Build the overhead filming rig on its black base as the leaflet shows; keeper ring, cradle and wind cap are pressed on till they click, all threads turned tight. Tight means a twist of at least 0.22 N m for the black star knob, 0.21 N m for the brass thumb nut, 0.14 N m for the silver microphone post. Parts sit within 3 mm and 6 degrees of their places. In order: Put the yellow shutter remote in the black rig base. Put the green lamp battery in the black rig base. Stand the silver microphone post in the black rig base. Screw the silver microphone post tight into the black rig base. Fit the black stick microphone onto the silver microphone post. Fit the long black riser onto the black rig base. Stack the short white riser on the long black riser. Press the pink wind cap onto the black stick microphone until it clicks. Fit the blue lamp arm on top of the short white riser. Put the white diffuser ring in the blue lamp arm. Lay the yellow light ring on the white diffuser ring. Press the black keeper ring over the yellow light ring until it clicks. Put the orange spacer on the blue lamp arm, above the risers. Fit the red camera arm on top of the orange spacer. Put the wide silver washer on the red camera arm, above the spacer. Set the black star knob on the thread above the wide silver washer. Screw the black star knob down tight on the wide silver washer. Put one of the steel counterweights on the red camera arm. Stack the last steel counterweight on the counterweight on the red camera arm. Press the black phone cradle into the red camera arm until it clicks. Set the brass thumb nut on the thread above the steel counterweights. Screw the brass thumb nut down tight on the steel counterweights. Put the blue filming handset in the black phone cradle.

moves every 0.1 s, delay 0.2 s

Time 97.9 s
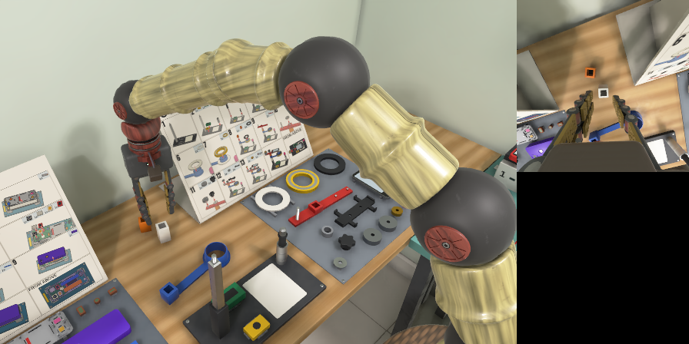C540 R444676426500600499590500544041e522563368

hold
hold
hold
R501505500500499500500
R501512500
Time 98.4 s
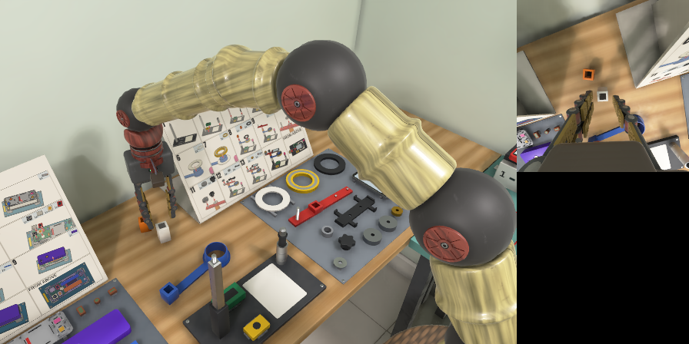C540 R444678426500600500590500544041e521564368

R501518500
R501518500
R501515500
R502510500
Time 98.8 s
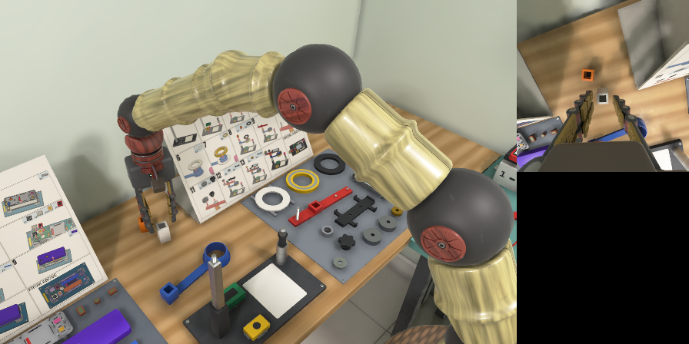C540 R444683426500600500590500544041e520566369

R501504500
hold
hold
hold
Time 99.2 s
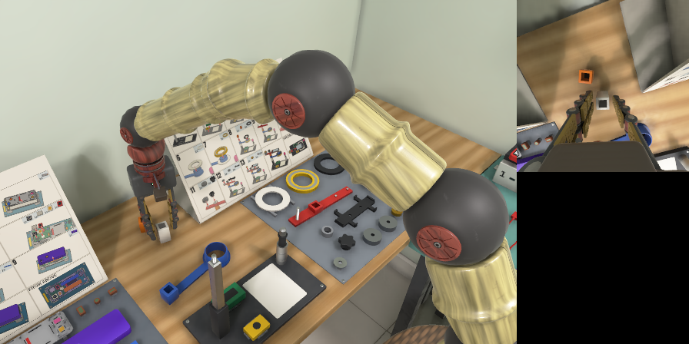C540 R444688426500600500590500544041e519568370

R502498500500499500475
hold
hold
hold
hold
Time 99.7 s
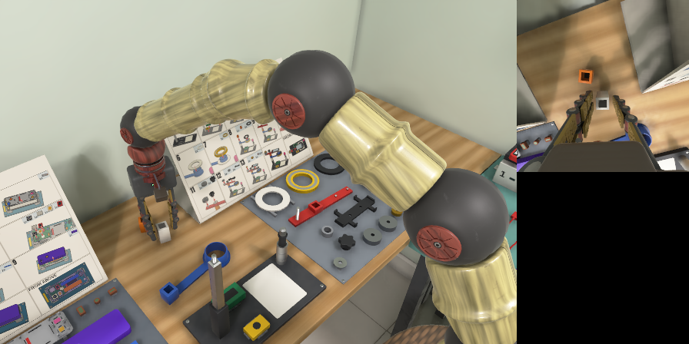C540 R444688426500600500589500545041e519568370

hold
hold
hold
hold
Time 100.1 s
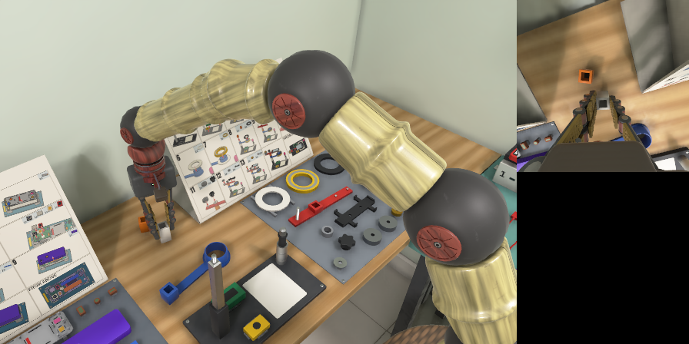C540 R444688426500600500589500545026e519568370

hold
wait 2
R501489499
R503477497500501500500
R507463490500505501500
